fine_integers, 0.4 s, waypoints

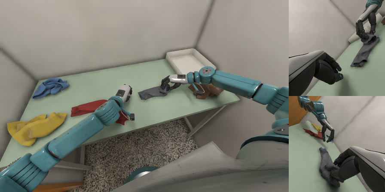R 503 -306 837, 27 38 -89, 52 72 46, 9, tips 15 34 125, 21 58 125, 4 58 125. L 527 -86 848, 42 -27 -87, -73 47 -50, 8, tips 15 -35 124, 21 -58 125, 4 -58 125. Base. Head -22 52. Camera 157 -28 1305, 57 -23 -79, -38 -93 0
50306,-30615,83747,8903,27788,6805,904,1509,3396,12452,2142,5802,12544,425,5797,12480,52740,-8578,84782,-13464,24744,-6604,757,1486,-3548,12412,2083,-5784,12533,403,-5827,12540,0,0,0,-3847,9085

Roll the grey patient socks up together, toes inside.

50554,-30022,84165,8567,29221,3932,680,1517,3538,12423,2137,5702,12517,428,5677,12398,52708,-8607,84760,-13463,24751,-6606,744,1465,-3528,12392,2081,-5803,12539,407,-5818,12478,14,-7,0,-3817,9085
